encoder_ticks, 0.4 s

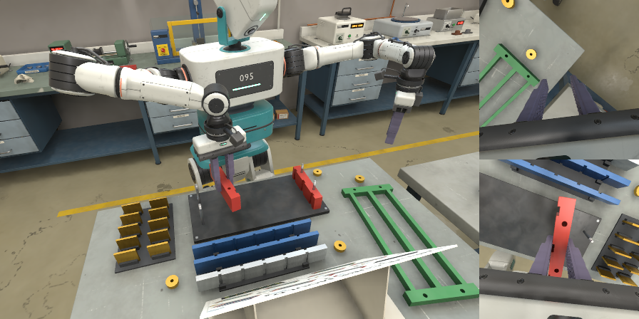R joints 127 45 -120 125 -70 74 71, 353 -180 964, -1 0 -100, 0 -100 0, 26. L joints 110 75 -101 105 97 -98 65, 410 409 981, -1 0 -100, -59 81 0, 46. Torso joints 343. Base. Camera 896 -365 1464, -74 32 -59, 43 90 -4
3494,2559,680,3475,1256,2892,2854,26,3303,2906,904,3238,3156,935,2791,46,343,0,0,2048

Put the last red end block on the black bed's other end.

3496,2557,682,3475,1259,2895,2855,0,3303,2908,904,3239,3155,935,2790,46,344,0,0,1932
